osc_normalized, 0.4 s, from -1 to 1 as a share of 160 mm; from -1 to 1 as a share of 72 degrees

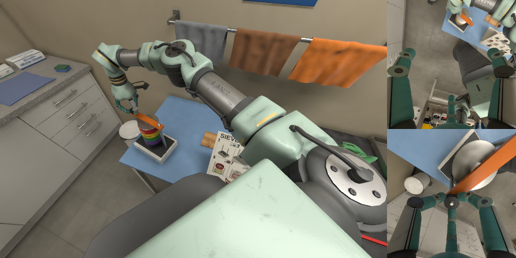R 643 -51 1066, 0 0 -100, -67 75 0, 26, tips 0 -21 146, 18 10 147, -18 11 147. L 479 70 1532, 0 0 -100, 0 -100 0, 142, tips 0 82 147, 71 -41 147, -71 -41 147. Base. Head -32 52. Camera 92 -40 1531, 52 -33 -79, -53 -85 0

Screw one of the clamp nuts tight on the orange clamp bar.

[-0.003, 0.001, -0.001, -0.004, -0.006, -0.470, 0.84, 0.000, 0.018, -0.007, -0.024, -0.006, -0.007, 0.018, -0.014, -0.008, -0.001, 0.003, -0.001, 0.000, 0.000, 0.000, -1.00, 0.000, 0.000, 0.000, 0.000, 0.000, 0.000, 0.000, 0.000, 0.000, 0.000, 0.000, 0.000, 0.000, 0.000]
